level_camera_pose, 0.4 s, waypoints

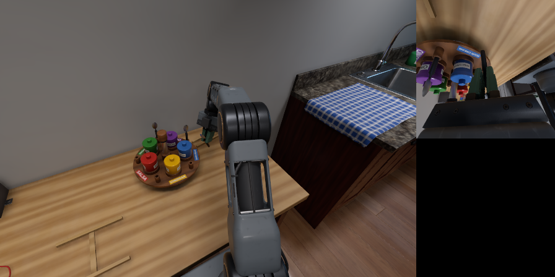R -4 512 580, -22 92 -32, 83 0 -55, 8. Base. Camera 660, 0 66 75, 100 0 0
R499628395478592468583500445008 B500500500

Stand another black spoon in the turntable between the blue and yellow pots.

R489625381442572461555500417000
